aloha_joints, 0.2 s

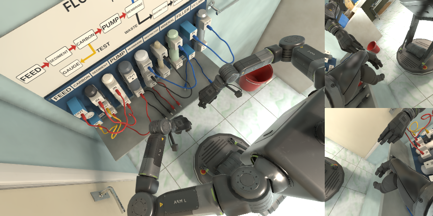R joints 55 36 -80 112 -114 53 170, 346 -16 55, 0 0 -100, 15 99 0, 20, tips 15 29 124, 24 65 125, 7 64 125, -10 40 67, -21 39 60. L joints 56 62 -78 112 -78 59 115, 320 186 65, 0 1 -100, 23 97 1, 21, tips 15 -29 125, 24 -65 126, 6 -65 125, -10 -40 67, -22 -39 60. Torso joints 378. Base. Camera 151 338 972, 35 -16 -92, -64 -76 -11
[0.974, 1.078, -1.360, 1.952, -1.366, 1.038, 2.005, 0.21, 0.015, -0.029, 0.125, 0.024, -0.065, 0.126, 0.006, -0.065, 0.125, -0.010, -0.040, 0.067, -0.022, -0.039, 0.060, 0.965, 0.636, -1.401, 1.946, -1.984, 0.923, 2.958, 0.21, 0.015, 0.029, 0.124, 0.024, 0.065, 0.125, 0.007, 0.064, 0.125, -0.010, 0.040, 0.067, -0.021, 0.039, 0.060, 0.378, 0.000, 0.000, 0.000]

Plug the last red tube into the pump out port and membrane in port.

[0.972, 1.082, -1.359, 1.949, -1.363, 1.038, 2.000, 0.22, 0.015, -0.029, 0.125, 0.024, -0.065, 0.126, 0.006, -0.065, 0.125, -0.010, -0.040, 0.067, -0.021, -0.039, 0.060, 0.966, 0.631, -1.402, 1.945, -1.987, 0.925, 2.961, 0.21, 0.015, 0.030, 0.124, 0.024, 0.064, 0.126, 0.007, 0.064, 0.125, -0.010, 0.041, 0.066, -0.020, 0.039, 0.060, 0.378, 0.000, 0.000, 0.000]
